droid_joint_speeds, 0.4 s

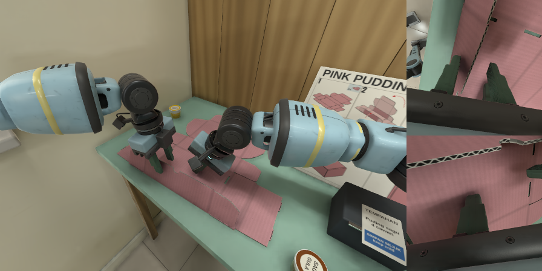R joints 123 23 -94 95 83 -59 103, 567 16 17, 23 41 -88, 42 78 47, 0. L joints 137 28 -103 90 106 -77 -59, 558 108 53, 0 -13 -99, 88 -47 6, 40. Torso joints 312. Base. Head 0 38. Camera 229 0 405, 79 0 -61, 0 -100 0

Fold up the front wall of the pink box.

[-0.01, 0.00, -0.01, -0.01, 0.00, 0.01, -0.01, 1.00, 0.05, 0.20, -0.07, 0.33, 0.04, -0.03, 0.10, 1.00, 0.006, 0.000, 0.000, 0.000, 0.00, 0.00]
